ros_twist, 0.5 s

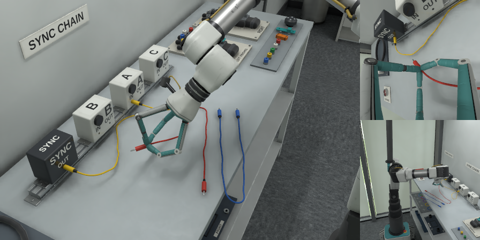R 542 81 52, 43 53 -73, -48 -55 -68, 1, tips 0 -4 165, 8 3 168, -8 3 168. Base. Camera 90 590 714, 42 -64 -64, -83 -55 0

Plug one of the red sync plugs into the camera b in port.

twist: {linear: {x: 0.078, y: -0.002, z: 0.000}, angular: {x: 0.09, y: -0.07, z: -0.71}}
gripper: {position: 0.000}
thumb: {thumb_x: 0.000, thumb_y: 0.000, thumb_z: 0.000}
index: {index_x: 0.000, index_y: 0.000, index_z: 0.000}
middle: {middle_x: 0.000, middle_y: 0.000, middle_z: 0.000}
cmd_vel: {linear: {x: 0.000, y: 0.000}, angular: {z: 0.000}}
